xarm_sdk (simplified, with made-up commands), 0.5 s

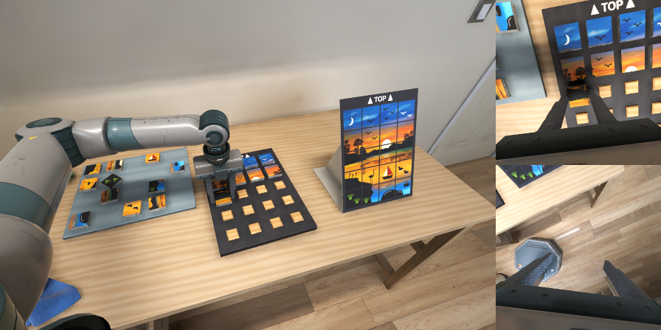R 386 -462 274, 0 0 -100, 0 -100 0, 128. L 542 234 35, 0 0 -100, 55 -84 0, 54. Base. Head 17 44. Camera 133 23 612, 69 21 -70, 29 -96 0
right.set_servo_cartesian([385.7, -462.0, 273.8, -179.8, 0.2, 0.1])
right.set_gripper_position(850)
left.set_servo_cartesian([541.7, 233.7, 35.2, -179.8, 0.2, 33.1])
left.set_gripper_position(355)
base.move(0.0, 0.0, 0.0)
head.move(17.0, 44.0)

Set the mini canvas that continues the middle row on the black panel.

right.set_servo_cartesian([385.7, -462.0, 273.9, -179.9, 0.1, 0.1])
left.set_servo_cartesian([519.1, 291.7, 71.6, -179.9, 0.1, 33.5])
left.set_gripper_position(402)
base.move(-0.1, 0.1, 0.0)
